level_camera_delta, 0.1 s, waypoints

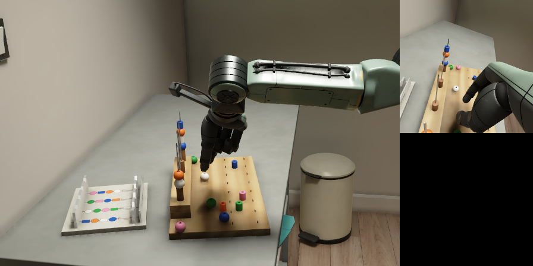R -4 451 1033, -29 95 8, 33 3 94, 9, tips 19 36 148, 21 76 150, 8 52 89, -13 48 80. Camera 567, -2 35 94, 100 5 0

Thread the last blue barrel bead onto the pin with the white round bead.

R547521584502523499501t499499500i499501500m500500499r500500500
